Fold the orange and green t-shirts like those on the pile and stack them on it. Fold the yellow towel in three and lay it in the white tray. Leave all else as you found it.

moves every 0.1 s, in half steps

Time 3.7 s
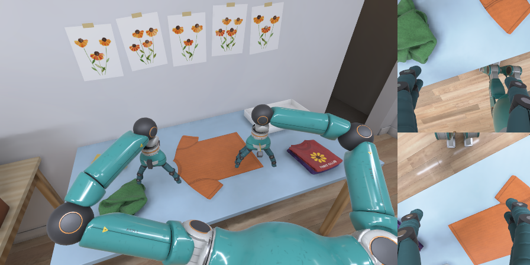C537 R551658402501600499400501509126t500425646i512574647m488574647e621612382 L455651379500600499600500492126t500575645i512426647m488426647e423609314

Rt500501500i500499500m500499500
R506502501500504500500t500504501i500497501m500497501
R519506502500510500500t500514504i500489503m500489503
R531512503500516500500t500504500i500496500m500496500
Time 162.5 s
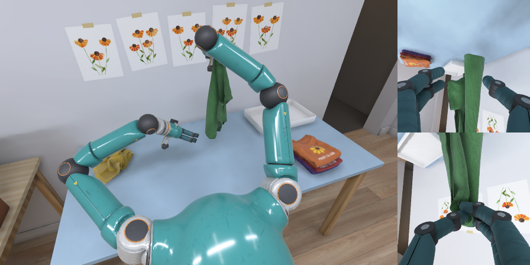C537 R518570474523550583404500526000t500501639i512502643m488508646e562588414 L483640433552565556426500567059t500539645i512462646m488462647e388627373

L548500503498488500500i500501500
L548500505498486500500
L549500507498486500500t500496500i500503500m500503500
L549500507498486502500t500499500i500500501m500501500
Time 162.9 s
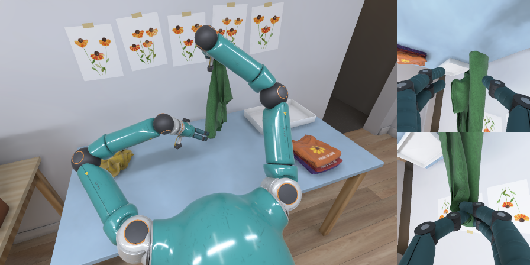C537 R518570474523550583404500527000t500501639i512502643m488508646e562588414 L492640434546565560421501561058t500538645i512463646m488463647e398623381

L549500509500486502500t500495500i500504500m500504500
L550500511500484500500t500501500i500501500m500500499
L548500514498484500500t500501500m500499500
L546500514500484500500i500499500m500499500e561474523
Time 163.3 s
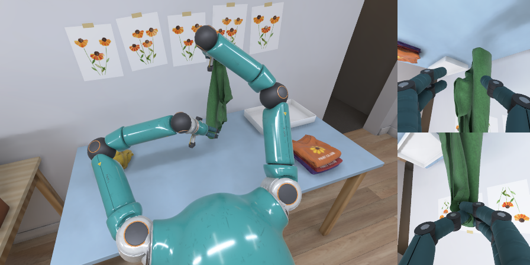C537 R518570474523550583404500527000t500501639i512502643m488508646e562588414 L504640437537567565413500550054t500536645i512465647m488465646e411618388

L545500518500482500500
L544502521500482500500
L543502525500482500500
L539502528500480500500
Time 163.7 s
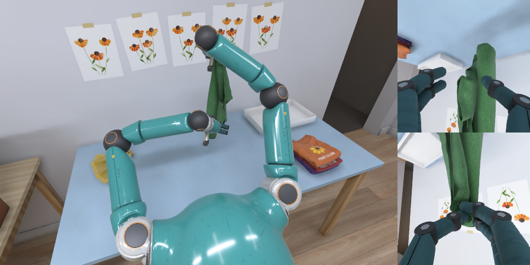C537 R518570474523550583404500527000t500501639i512502643m488508646e562588414 L513640441529566569408500539055t500537645i512465647m488464647e425614393

L528502524500484500500
L518500516502488500500
L508500508
hold
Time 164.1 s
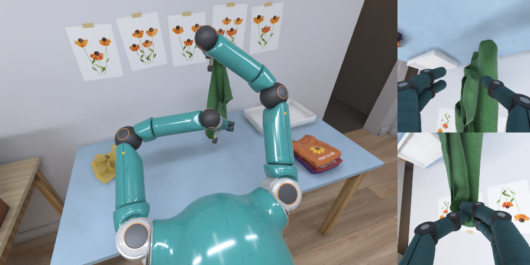C537 R518570474523550583404500526000t500501639i512502643m488508646e562588414 L518640446521566572404500528055t500537645i512465647m488464647e433613395

L500500500
hold
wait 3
L500500508
L502502518498500500500
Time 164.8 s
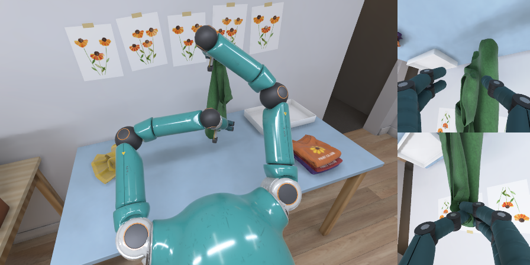C537 R518570474523550583404500526000t500501639i512502643m488508646e562588414 L518640447521566572404500528055t500537645i512465647m488464647e433613395

L504502528
L506502534
L504504536
L505504538
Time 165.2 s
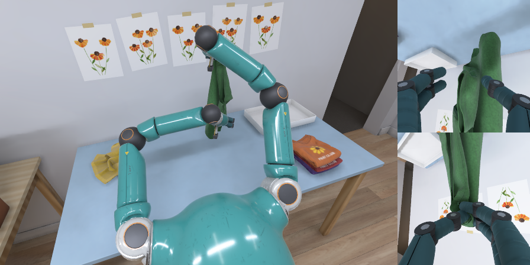C537 R518570474523550583404500526000t500501639i512502643m488508646e562588414 L519641454521567571404500528055t500537645i512465647m488464647e435615396

L505502538
L506502536e515502503
L504502528498500500500
L502502520
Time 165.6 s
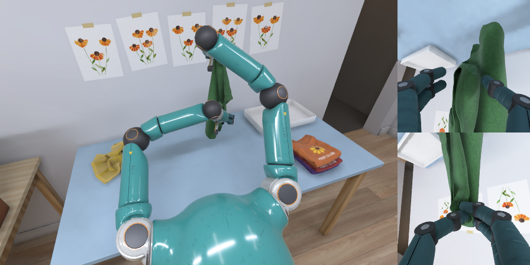C537 R518570474523550583404500526000t500501639i512502643m488508646e562588414 L520641462521568571404500528055t500537645i512465647m488464647e439616397

L502500510
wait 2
Lt500495500i500505500m500505500
hold
Lt500495500i500505500m500505500
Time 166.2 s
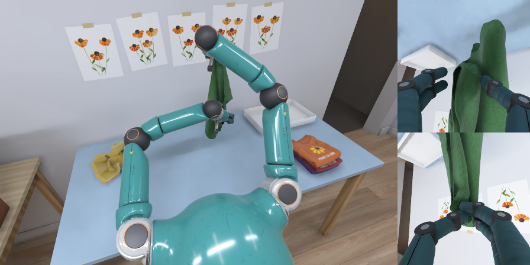C537 R518570474523550583404500526000t500501639i512502643m488508646e562588414 L521641462521568571404500528049t500533646i512468647m488467647e439616397

Lt500499500i500501500m500501500
Lt500491498i500507499m500507499
Lt500497500i500503500m500503500
Lt500492498i500507499m500507499
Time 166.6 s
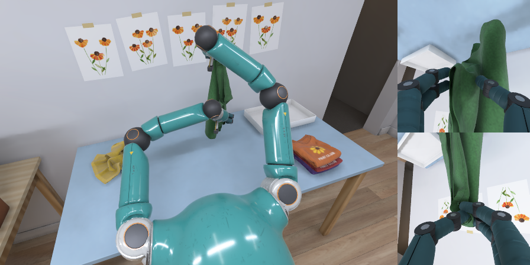C537 R518570474523550583404500526000t500501639i512502643m488508646e562588414 L521641462521567571404500528037t500527645i512473646m488473646e439616397

Lt500502501i500499500m500499500
Lt500497500i500504500m500504500
Lt500497501i500504501m500504501
hold
Lt500501500i500501500m500500501
Lt500488496i500510497m500510497
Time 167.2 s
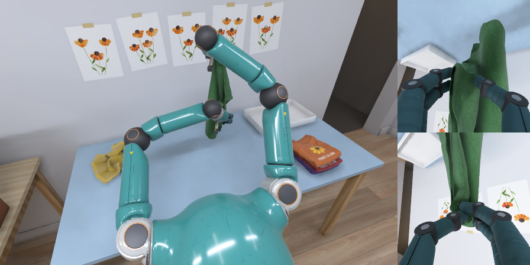C537 R518570474523550583404500526000t500501639i512502643m488508646e562588414 L521641462521567571404500528029t500523645i512478647m488477647e439616397

Lt500477490i500518493m500519493
Lt500469485i500524490m500525490
Lt500476487i500520491m500520491
Lt500484492i500515494m500515494
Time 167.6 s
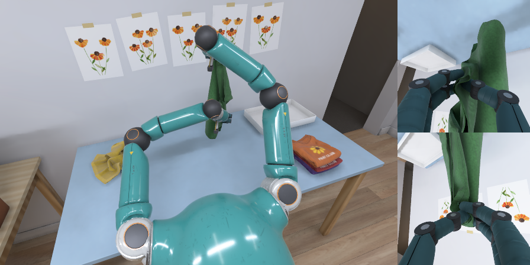C537 R518570474523550583404500526000t500501639i512502643m488508646e562588414 L521641462521567571404500528000t500503638i512493642m488492642e439616397

Lt500484492i500515494m500516494
Lt500484491i500516493m500517493
Lt500483490i500517492m500518492
Lt500482489i500518492m500518491
Lm500518491
Lt500481489m500519491
Li500518491
Lt500480488i500519491m500519490
Li500519490m500520489
hold
Lt500479487i500520490
R502500500500498500500 L499500496
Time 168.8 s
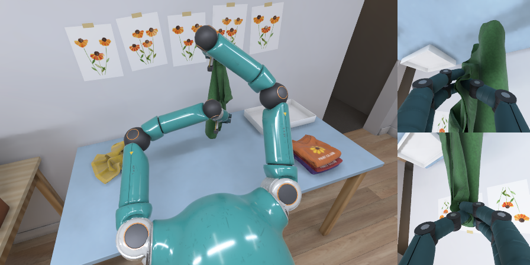C537 R518570474523550583404500526000t500501639i512502643m488508646e562588414 L521641462521567571404500528000t500503640i512493644m488493644e439616397

R506500501498492500500 L497496488500502500500
R511502502498484500500 L493492479502506500500m500521489
R515502501498478500500 L491488471502508500500i500520489
R517504502498474498500 L488486466500508500500
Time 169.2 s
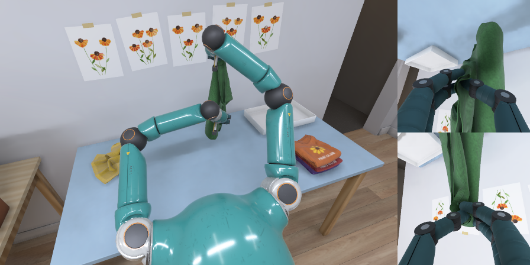C537 R520570474514551585401500516000t500501639i512502643m488508646e567590415 L519640458524567571405500532000t500503640i512493644m488492645e435616396

R517506502498474498500 L486484466500508500500
R515508501496474501500 L483482469500510500500
R514508499496474501500i500484491 L481482470500510500500
R516508498496474499500e547514500 L479480472500508500500
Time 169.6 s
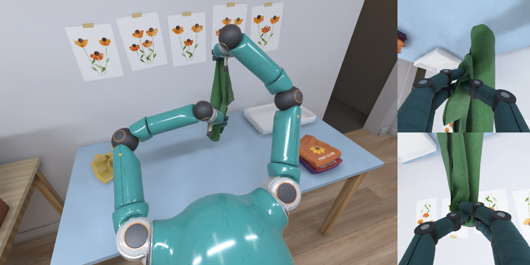C537 R523572474497553584400500496000t500501639i512501643m488508646e577594417 L516636451529567569408500539000t500503640i512493644m488492645e428614394

R516508498498472498500 L478478474500508500500
R514508499498472500500 L476478477500508500500
R514512499496474501500 L473478481500508500500
R514510499496474499500 L470476486500510500500
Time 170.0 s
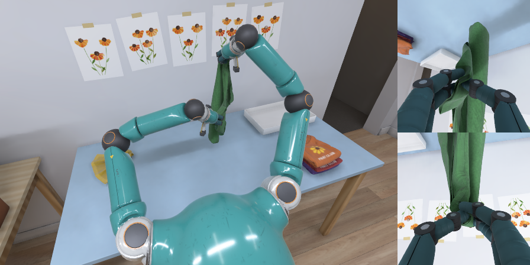C537 R526574474480555581403500475000t500501639i512501643m488508646e587597417 L511631446533566567410500544000t500503640i512493644m488492645e421613391

R514512499498474498500 L467474489500512500500
R514512497498474498500 L465474490500510500500
R513514495498474498500 L463472490500510500500
R511514493498476498500 L462470488502510500500
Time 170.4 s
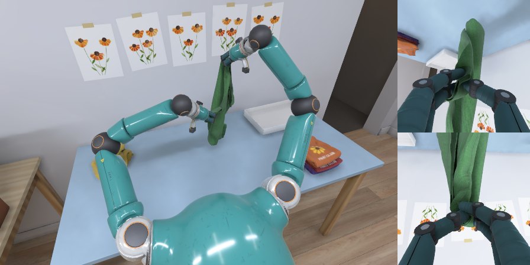C537 R528577473465557574410500457000t500501640i512501643m488508646e594602417 L503625443539566564414500551000t500503640i512493644m488492645e413614387

R511516495498478498500 L462470488502510500500
R511516493500478498500 L463470490500510500500e468496477
R511516493500478500500 L465470490500510500500
R511516493498478500500 L465468490502508500500
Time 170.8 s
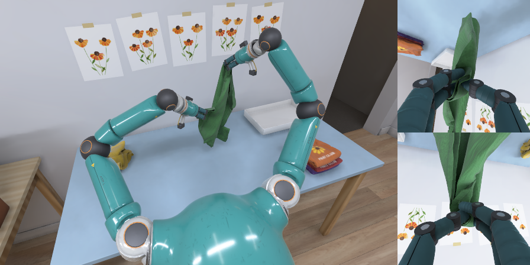C537 R530581472453558567418501442000t500501640i512501643m488508646e599607416 L495619441544565562418500558000t500503640i512493644m488492645e406613383

R511516493498478498500 L463468490502508498500
R511518493498478498500 L463470490500510498500
R511518493498476498500e524514490 L463470490500510500500
R511518493500474498500 L465468490502510500500
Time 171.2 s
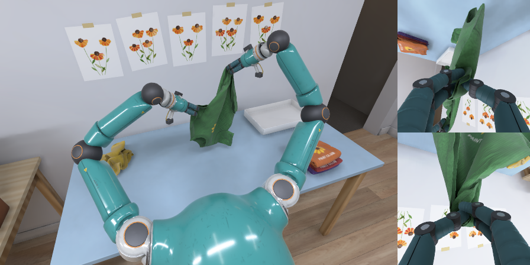C537 R532585470443560556430500429000t500501640i512501643m488508646e604610415 L487612438549565559423500563000t500503640i512493644m488492645e401614379

R510518491500474498500 L467468489502510500500
R510520491498474498500 L467468491502510500500
R510520491498474498500 L470468495500510500500
R511520493499474496500 L469470497500510500500
